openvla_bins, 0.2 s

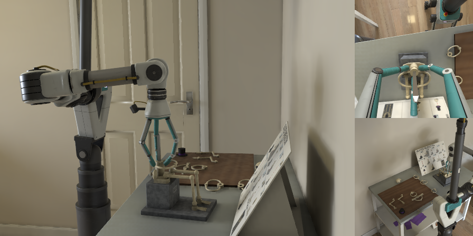R -58 140 1249, 2 98 18, 76 -13 64, 30, tips 0 -22 199, 18 11 199, -18 11 199. Camera 485, -3 -99 -16

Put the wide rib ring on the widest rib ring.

128 111 126 128 128 128 50 128 127 128 130 129 128 127 128 128
